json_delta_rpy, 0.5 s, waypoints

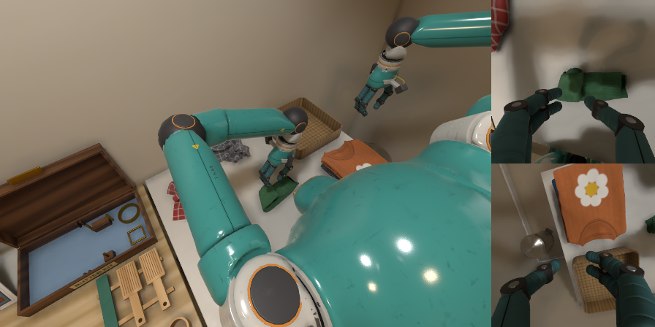R 323 -388 1021, -1 -1 -100, 18 98 -1, 37, tips 0 -27 145, 12 27 146, -12 27 146. L 342 -13 895, 0 26 -97, -5 -97 -26, 32, tips 0 25 146, 12 -24 146, -12 -24 146. Base. Camera 1 254 1545, 55 -27 -79, -53 -85 -8

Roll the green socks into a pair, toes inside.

{"right": {"position": {"x": -0.1, "y": -0.2, "z": 0.0}, "thumb": {"thumb_x": 0.0, "thumb_y": 0.1, "thumb_z": 0.0}, "index": {"index_x": 0.0, "index_y": 0.2, "index_z": 0.1}, "middle": {"middle_x": 0.0, "middle_y": 0.3, "middle_z": -0.1}}, "left": {"position": {"x": 7.2, "y": 56.1, "z": 1.5}, "rotation": {"roll": -31.5, "pitch": 0.7, "yaw": -8.6}, "thumb": {"thumb_x": 0.0, "thumb_y": 0.5, "thumb_z": -0.3}, "index": {"index_x": 0.0, "index_y": -0.2, "index_z": 0.1}, "middle": {"middle_x": 0.0, "middle_y": 0.2, "middle_z": 0.0}}, "base": {"forward": -0.1, "left": -0.1, "turn_left": 0.0}}
